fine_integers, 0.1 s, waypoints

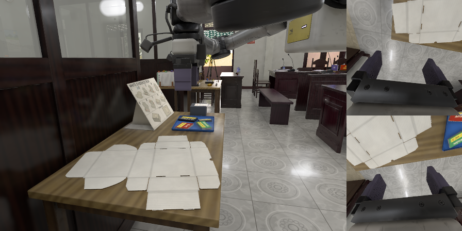R 431 -131 1087, 0 0 -100, 0 -100 0, 94. L 395 217 1113, 0 0 -100, 0 -100 0, 94. Base. Camera 301 758 1172, 23 -94 -26, -97 -23 -3
43058,-13084,108742,-31411,9,-28,9400,39476,21718,111262,-31409,1,-15,9400,0,0,0

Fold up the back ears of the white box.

42887,-13156,108701,-31418,9,-6,9400,39329,21618,111185,-31414,1,5,9400,4068,34,-1
